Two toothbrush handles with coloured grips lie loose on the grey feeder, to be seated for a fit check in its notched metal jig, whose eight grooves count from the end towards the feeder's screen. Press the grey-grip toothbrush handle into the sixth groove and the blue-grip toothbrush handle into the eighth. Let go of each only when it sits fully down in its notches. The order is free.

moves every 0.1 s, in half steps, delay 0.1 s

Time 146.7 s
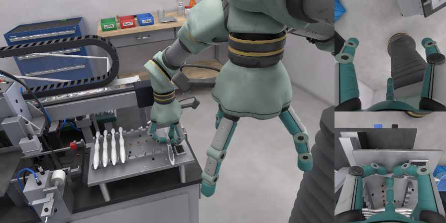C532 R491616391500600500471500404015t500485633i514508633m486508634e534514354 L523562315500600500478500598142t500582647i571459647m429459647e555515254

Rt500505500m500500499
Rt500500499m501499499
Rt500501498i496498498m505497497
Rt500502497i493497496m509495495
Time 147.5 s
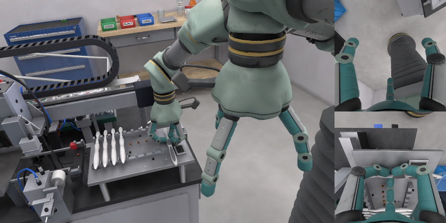C532 R491616391500600500471500404008t500490630i511504629m487508632e534514354 L523562315500600500478500598142t500582647i571459647m429459647e555515254

hold
Rm508494494
R504490499
R506478498
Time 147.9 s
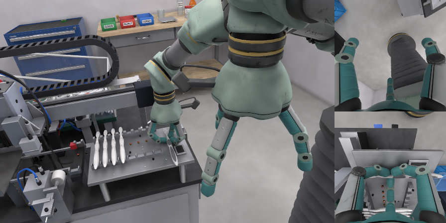C532 R491616391500600500471500404008t500490631i511504630m487508632e534514354 L523562315500600500478500598142t500582647i571459647m429459647e555515254

R515468499
R524460502e515470499
R534464507500510500500
R537474510500524500500i496503499m508493494
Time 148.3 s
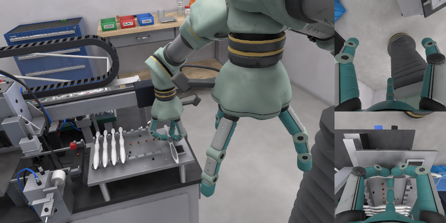C532 R493612391500600500471500404008t500490631i511504630m487508632e536510354 L523562315500600500478500598142t500582647i571459647m429459647e555515254

R539486520500542500500
R540496529500558500500
R537502540500566500500
R531506546500568500500e486518509
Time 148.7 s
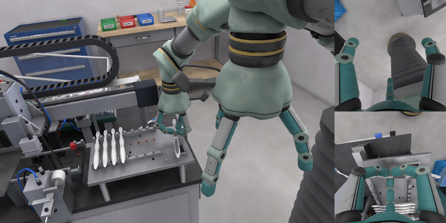C532 R499610394500600500450500413008t500490631i511505630m487508633e537509352 L523562315500600500478500598142t500582647i571459647m429459647e555515254

R523506547500564500500e483520517
R514506542500556500500
R509504531500540500500
R507502519500524500500i496504499m508492493
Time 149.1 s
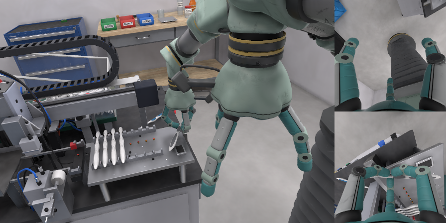C532 R502611401500600500425500434008t500490631i511505630m487508633e535512355 L523562315500600500478500598142t500582647i571459647m429459647e555515254

hold
hold
hold
hold
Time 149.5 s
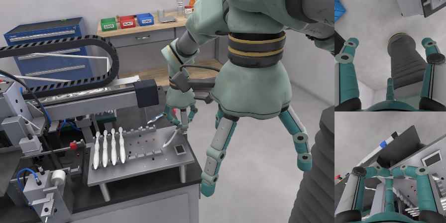C532 R502612403500600500420500440008t500491631i510506630m486504632e535512355 L523562315500600500478500598142t500582647i571459647m429459647e555515254

R503500501500496500500t500501499i497501499m510497494
R503504503500492500500
R503510503
R503514501
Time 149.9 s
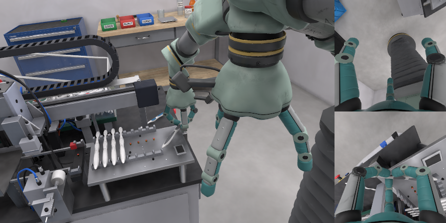C532 R503612403500600500421500438008t500491630i510507630m486505632e534512356 L523562315500600500478500598142t500582647i571459647m429459647e556515254

R504516499i497497497m509498495
R504516499
R504512499
R503508501t500502499i497500499m507497497
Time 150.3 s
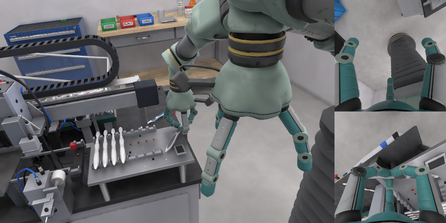C532 R503615403500600500422500437006t500491630i510504629m487506632e533514356 L523562315500600500478500598142t500582647i571459647m429459647e556515254

R502504499t500501500i499500500m503499499
Rt500499500i501501501m499500500
Rt500498499i502502500m499501499
Rt500496499i503503500m498501499
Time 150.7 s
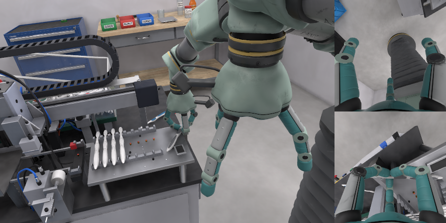C532 R503616404500600499422500437008t500491630i510504629m485506633e533515356 L523562315500600500478500598142t500582647i571459647m429459647e555515254

Rt500495500i504503500m497502499
Rt500489502i509506502m493505500
Ri507505503m495504501
Rt500493502m498503501
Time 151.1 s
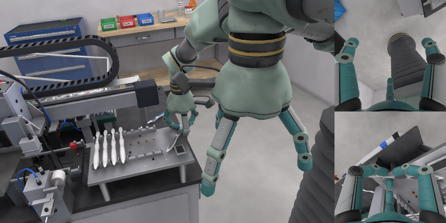C532 R503616403500600500422500437023t500482631i517508630m481510632e533515356 L523562315500600500478500598142t500582647i571459647m429459647e556515254

hold
Ri501501501
hold
R503496501
R503490501
R504484499
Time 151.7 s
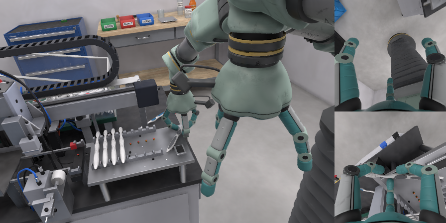C532 R503616404500600500422500437030t500477632i520511632m480512633e533515356 L523562315500600500478500598142t500582647i571459647m429459647e556515254

R503470497
R504460492501504502500
R504462488500518500500
R503470484500534500500e511498477
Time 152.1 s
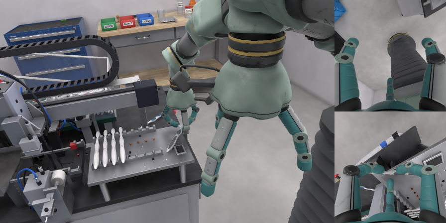C532 R503612403500600500421500439030t500477632i520511632m480512633e535512354 L523562315500600500478500598142t500582647i571459647m429459647e555515254

R498482477500554500500e508514470
R496490472500566500500e508526461
R493494467500576500500e508536455
R488496466500580500500e506542456
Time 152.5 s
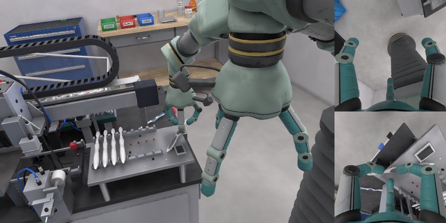C532 R502610399500600500406500466030t500477632i520511632m480512633e537514349 L523562315500600500478500598142t500582647i571459647m429459647e555515254

R483498470500584500500e504544463
R478498474500584500500e501546468
R475500477500584500500e498546475
R473500482501580502500e496542482
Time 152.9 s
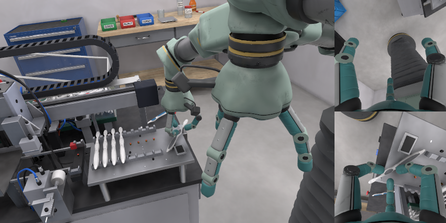C532 R499610395500600500401500510030t500477632i520511632m480512633e537521343 L523562315500600500478500598142t500582647i571459647m429459647e555515254

R475500488501570502500
R480502490501558502500
R487500494500538500500
R495498498500522500500
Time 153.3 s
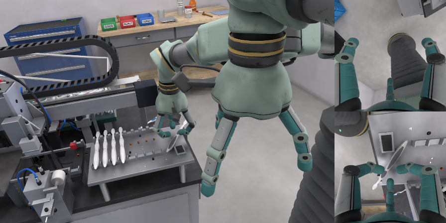C532 R495610393500600500410500543030t500477632i520511632m480512633e537525342 L523562315500600500478500598142t500582647i571459647m429459647e555515254

hold
hold
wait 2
R502498499
R501502497500496500500
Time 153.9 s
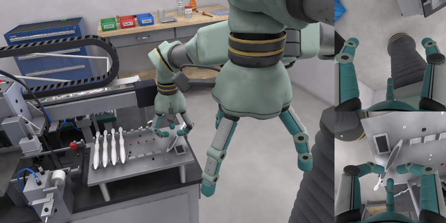C532 R494610393500600500411500546030t500477632i520511632m480512633e537526341 L523562315500600500478500598142t500582647i571459647m429459647e556515254

R502506495500490500500
R504510492498486501500
R504512494498486501500
R505512496
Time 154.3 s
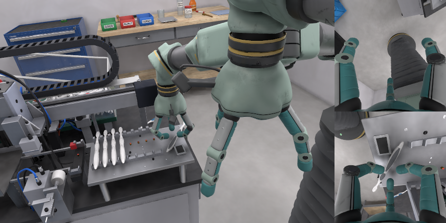C532 R494612392500600500409500541030t500477632i520511632m480512633e537526341 L523562315500600500478500598142t500582647i571459647m429459647e556515254

R504512499
R502512499
R502514499
R502514499
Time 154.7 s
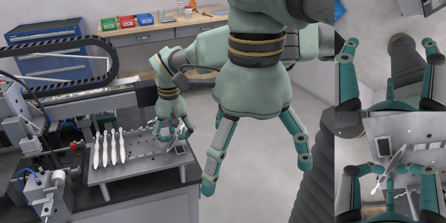C532 R495614392500600500408500539030t500477632i520511632m480512633e536528341 L523562315500600500478500598142t500582647i571459647m429459647e556515254

R502514499
R502512499
R502510499
R503510501
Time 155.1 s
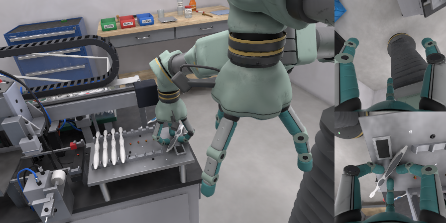C532 R494616392500600499408500539030t500477632i520511632m480512633e536530341 L523562315500600500478500598142t500582647i571459647m429459647e556515254

R503510501
R502498499
Rt500499501
hold
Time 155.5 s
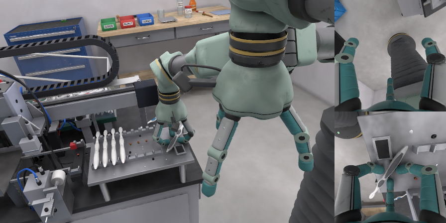C532 R494617392500600500408500539029t500478632i520511632m480511632e536530341 L523562315500600500478500598142t500582647i571459647m429459647e556515254

Ri501501501
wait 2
R504498501t500501501i499499501m501500501
Rt500505500i496498500m504498500
Ri496497500
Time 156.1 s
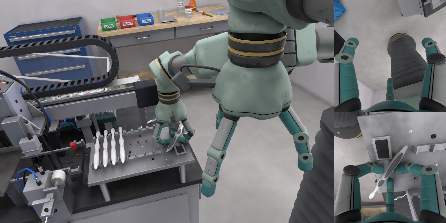C532 R494616392500600499408500539029t500478633i519511633m481511633e536530341 L523562315500600500478500598142t500582647i571459647m429459647e555515254

Rt500505500i495497500m504497500
Rt500503500i496497500m504497500
Rt500498500i501500500m504497500
Ri501500500m505497500
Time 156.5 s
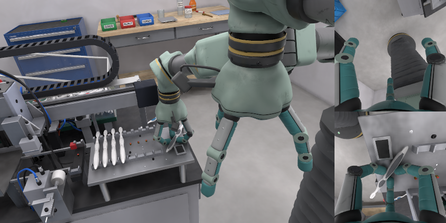C532 R495616392500600499408500539019t500482633i515509633m485509633e536530341 L523562315500600500478500598142t500582647i571459647m429459647e556515254

Rm505497500
R502498499t500503499i496498499m501499499
Rt500506497i493496496m502498497
Rt500508496i491495494m504497495
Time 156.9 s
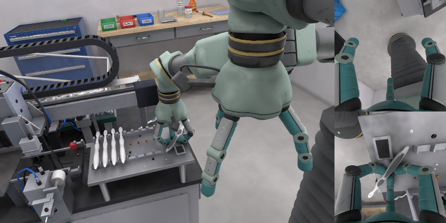C532 R495616392500600500408500539017t500481633i514508632m489507632e536530341 L523562315500600500478500598142t500582647i571459647m429459647e556515254

Ri494496496m505496496
Rt500507497i497496498m505495497
Ri499495499m503495498
Ri500495499m501495498
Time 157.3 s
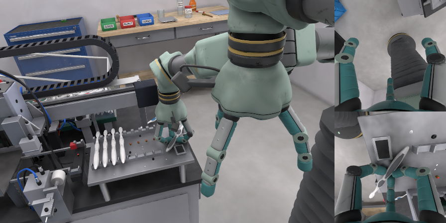C532 R494617392500600499408500539011t500482632i509508630m492507630e536530341 L523562315500600500478500598142t500582647i571459647m429459647e556515254

R503494501
R502488499i497496497m503496497
R501474497
R502456493
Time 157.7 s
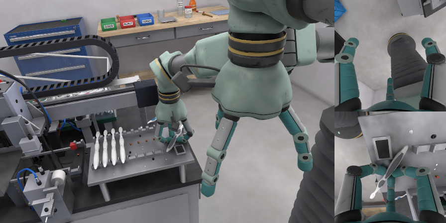C532 R494616392500600500408500539011t500482632i509507630m492507630e536529341 L523562315500600500478500598142t500582647i571459647m429459647e556515254

R495446487502492499500
R485446480501480497500
R464456468501462496500
R444472460500448494500e490490520
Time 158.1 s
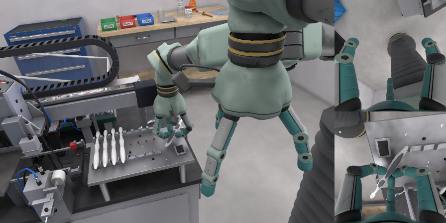C532 R493609390500600500406500534011t500482632i509507630m492507630e537525340 L523562315500600500478500598142t500582647i571459647m429459647e556515254

R427486460502436493500e476502536
R414496466499430492500
R416502478500432494500
R424504488498440494500
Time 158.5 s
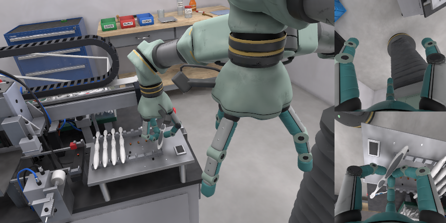C532 R482607384505600501400505502011t500482632i509507630m492507630e534526347 L523562315500600500478500598142t500582647i571459647m429459647e555515254

R433506496499458496500
R436508499499476498500
R451506500
R471504502
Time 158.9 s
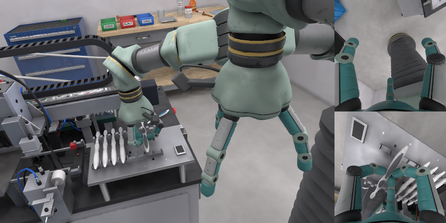C532 R470608383507600502402507480011t500482632i509507630m492508630e529531355 L523562315500600500478500598142t500582647i571459647m429459647e556515254

hold
hold
hold
hold
